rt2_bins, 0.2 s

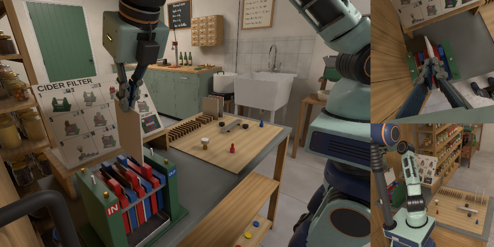R 396 502 366, 49 -4 -87, -7 -100 0, 3. Base. Camera -2 723 486, 65 -66 -38, -72 -69 -4

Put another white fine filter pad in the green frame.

0 128 129 125 126 127 126 255 128 128 128
